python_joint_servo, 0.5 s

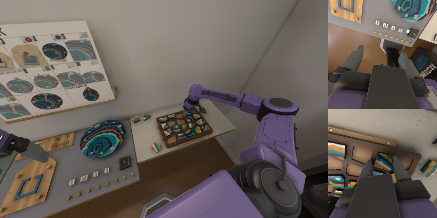R joints 98 72 67 94 -66 -80 29, 522 -413 40, 12 3 -99, 29 -96 0, 53. L joints 156 68 53 121 -13 -126 93, 373 275 312, 0 0 -100, 0 -100 0, 94. Torso joints 772. Base. Camera 123 -35 629, 62 -30 -73, -43 -90 0
right.servo_j([1.717, 1.253, 1.172, 1.649, -1.158, -1.403, 0.498])
right.gripper.move(0.053)
left.servo_j([2.723, 1.178, 0.929, 2.115, -0.234, -2.197, 1.629])
left.gripper.move(0.094)
torso.move(0.772)
base.move(0.000, 0.000, 0.000)

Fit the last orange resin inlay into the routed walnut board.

right.servo_j([1.713, 1.236, 1.229, 1.509, -1.140, -1.464, 0.675])
right.gripper.move(0.045)
left.servo_j([2.718, 1.179, 0.929, 2.118, -0.242, -2.191, 1.627])
torso.move(0.774)
base.move(0.000, 0.000, 0.001)
